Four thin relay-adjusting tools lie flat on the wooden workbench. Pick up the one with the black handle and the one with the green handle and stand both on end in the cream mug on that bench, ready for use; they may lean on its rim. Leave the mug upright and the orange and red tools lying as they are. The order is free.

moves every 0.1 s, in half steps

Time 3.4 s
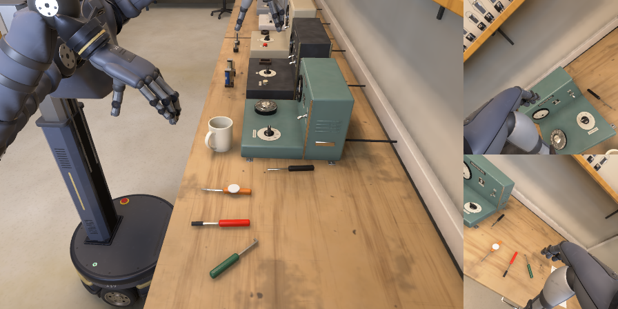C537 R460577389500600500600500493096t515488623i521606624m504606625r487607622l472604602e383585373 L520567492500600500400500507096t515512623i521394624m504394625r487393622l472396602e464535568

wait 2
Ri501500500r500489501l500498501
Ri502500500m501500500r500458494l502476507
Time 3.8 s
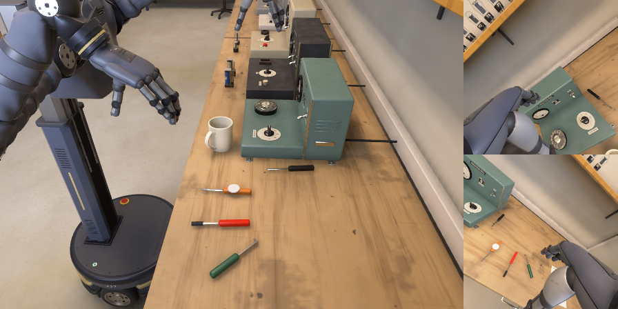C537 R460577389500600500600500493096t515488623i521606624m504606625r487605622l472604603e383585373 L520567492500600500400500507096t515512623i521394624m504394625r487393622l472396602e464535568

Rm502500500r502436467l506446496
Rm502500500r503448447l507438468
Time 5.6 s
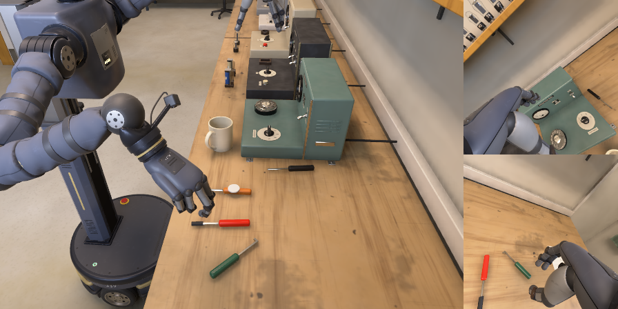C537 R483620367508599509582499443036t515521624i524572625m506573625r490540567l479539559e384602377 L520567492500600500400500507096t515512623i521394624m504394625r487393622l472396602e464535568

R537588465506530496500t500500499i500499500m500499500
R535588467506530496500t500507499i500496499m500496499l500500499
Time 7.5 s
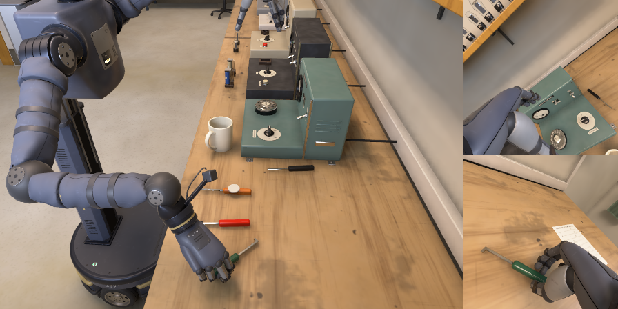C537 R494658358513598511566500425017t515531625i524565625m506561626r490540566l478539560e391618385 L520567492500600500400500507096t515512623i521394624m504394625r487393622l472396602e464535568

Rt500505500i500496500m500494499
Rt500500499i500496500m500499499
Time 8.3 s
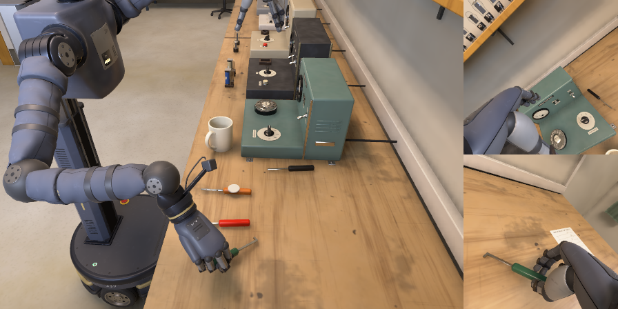C537 R494649359513598511566500425011t516533624i523560625m506559625r490540565l478539558e392615383 L520567492500600500400500507096t515512623i521394624m504394625r487393622l472396602e464535568

R501428540488484499500r500500497l501501497
R500434550482478500500t502526489r500500497
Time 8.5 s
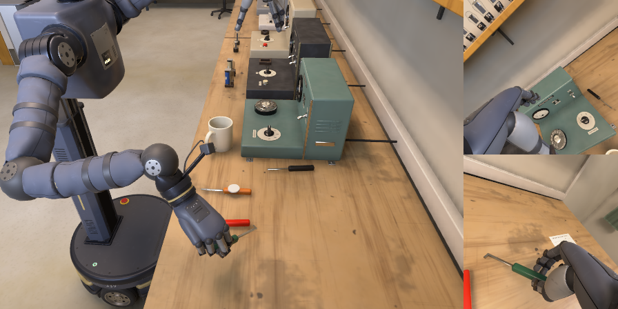C537 R494641364513599508570496429010t516534624i524559625m506559625r490540563l479539557e391612382 L520567492500600500400500507096t515512623i521394624m504394625r487393622l472396602e464535568

R501442554478474500500l501500498e491470485
R501448558478472498500r500500497l500500498
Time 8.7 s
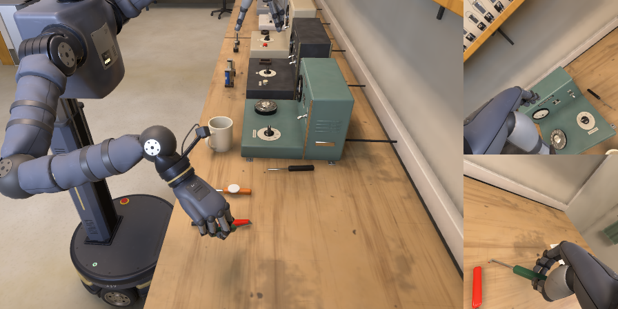C537 R494635369513599500576490436004t518537623i523553623m506560626r490540561l479540555e390609380 L520567492500600500400500507096t515512623i521394624m504394625r487393622l472396602e464535568

R501452562478472498500t500522491i499495499m499482491l500500498
R502456566478472498500
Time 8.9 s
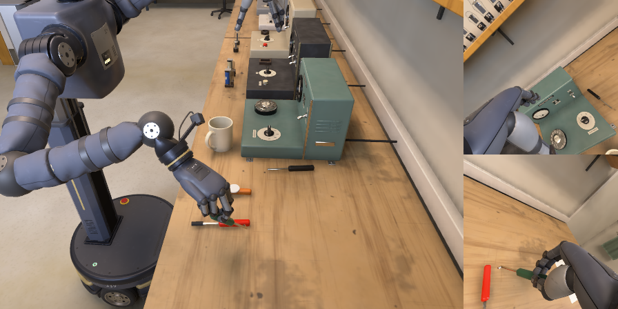C537 R494630376514599493583484446002t519539623i523552622m505560626r490540560l479540554e390607379 L520567492500600500400500507096t515512623i521394624m504394625r487393622l472396602e464535568

R502458568478472498500t496517493i499500500m500483491r500501497l500501498
R500462570478472498500t494512495i500501500m501486493
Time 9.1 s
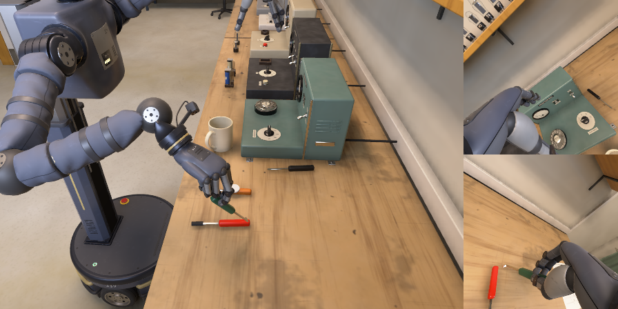C537 R494625383516598486588479457001t521540623i523552623m504558626r490540559l479540553e390605379 L520567492500600500400500507096t515512623i521394624m504394625r487393622l472396602e464535568

R500464570476472498500t493512495l500501498
R500468570478474498500t492513495r500501499
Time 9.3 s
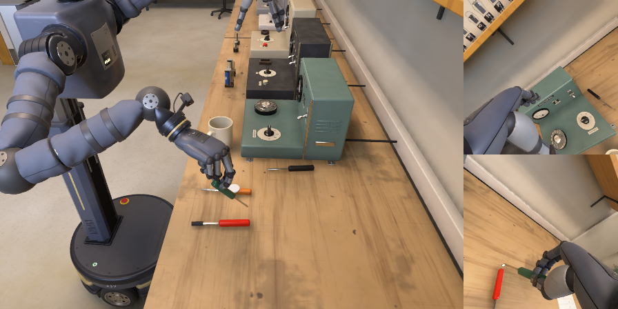C537 R494621391519596478592475468002t520538623i523553623m505559626r490541557l478541552e391604378 L520567492500600500400500507096t515512623i521394624m504394625r487393622l472396602e464535568

R502468572478474498500l500501499
R502470574478472500500
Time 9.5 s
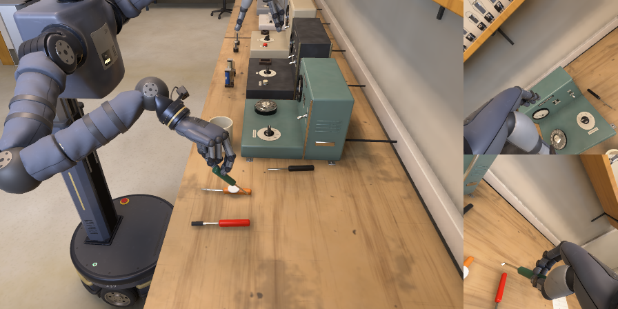C537 R494617398522594472594472480003t519538623i523553623m505559626r490541556l478541551e394604379 L520567492500600500400500507096t515512623i521394624m504394625r487393622l472396602e464535568

R500474574478472500500t492515494i499497499r499502499
R500476574478472498500i499496499
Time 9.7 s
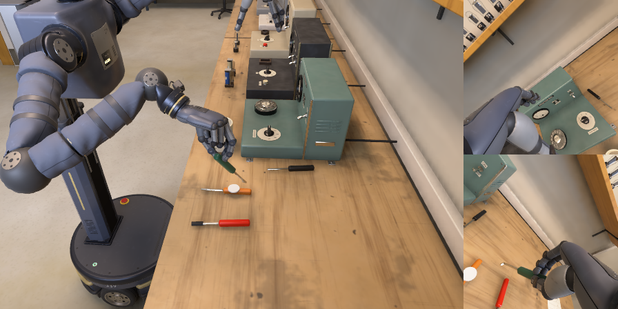C537 R495614406525591466595471493003t518537623i523552623m505559626r490542556l478542551e398605380 L520567492500600500400500507096t515512623i521394624m504394625r487393622l472396602e464535568

R500476574478472498500t493516493
R501478576478472498500t494518493m500485492
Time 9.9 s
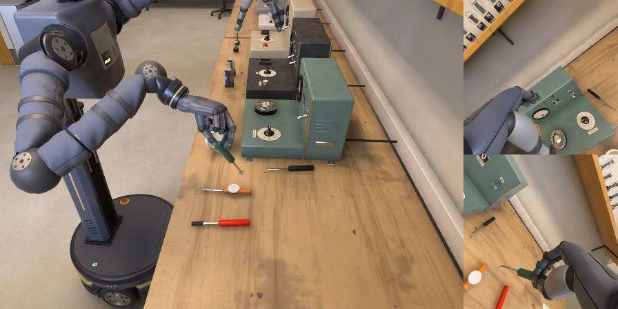C537 R495611414530587461595470505003t517537624i522551623m505559626r490543556l478542551e402607381 L520567492500600500400500507096t515512623i521394624m504394625r487393622l472396602e464535568

R501480576478474498500m500484492
R501482576478474498500t495519492
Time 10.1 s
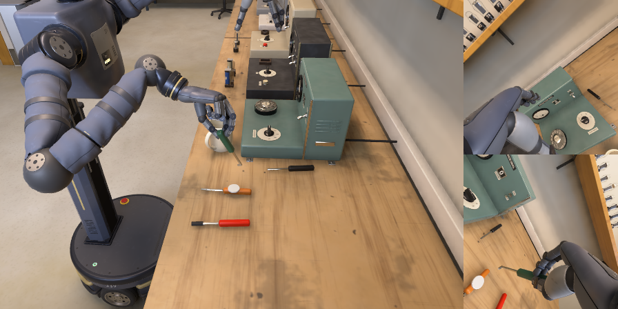C537 R495609422535583457594470518003t517537624i522550623m505559626r490543556l478542551e407608383 L520567492500600500400500507096t515512623i521394624m504394625r487393622l472396602e464535568

R501482576476472498500i500498499m500483491
R498484574476472498500
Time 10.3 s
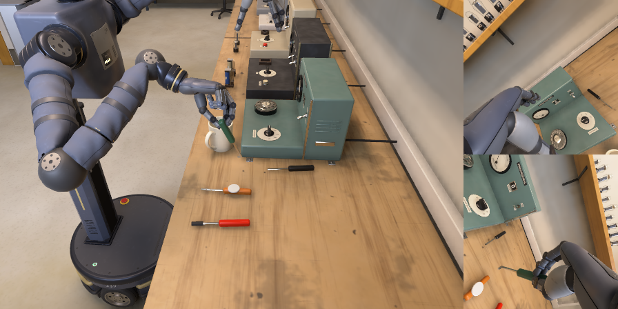C537 R495607431540579453591472530003t517537624i522550622m506559626r490543556l478542551e413610386 L520567492500600500400500507096t515512623i521394624m504394625r487393622l472396602e464535568

R498486574478472498500t495520491
R501486576478472500500t495521491
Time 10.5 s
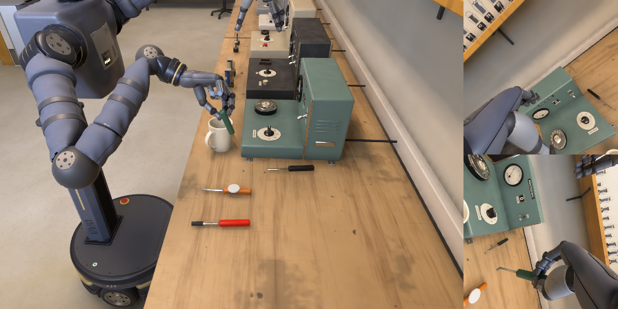C537 R495605439546574451587474542003t516537624i522550622m507560626r490543556l478542551e418611389 L520567492500600500400500507096t515512623i521394624m504394625r487393622l472396602e464535568

R501488576478474500500
R501490576478474498500t495522490m498482490
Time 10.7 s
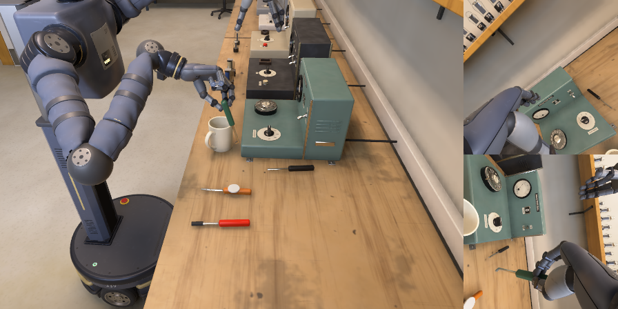C537 R495604447551570450582478553003t516537624i522550622m507560626r490543556l478542551e425612393 L520567492500600500400500507096t515512623i521394624m504394625r487393622l472396602e464535568

R499492576478472498500m498481490
R499492576478472498500
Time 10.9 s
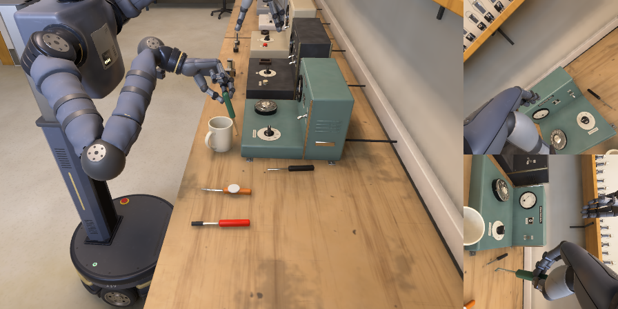C537 R496603456557565449576483563003t515537623i522549622m507560626r490543556l478542551e430612398 L520567492500600500400500507096t515512623i521394624m504394625r487393622l472396602e464535568

R499494576478472498500
R500498568480474498500
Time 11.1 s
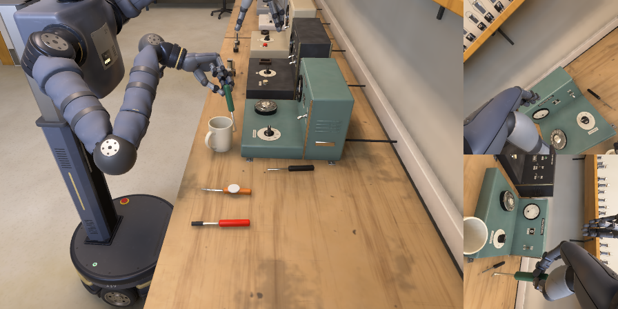C537 R496602464563560450568488572003t513536623i522548622m509561626r490543556l478542551e436612402 L520567492500600500400500507096t515512623i521394624m504394625r487393622l472396602e464535568

R501502558482478500500t499522491
R500506546486482499500
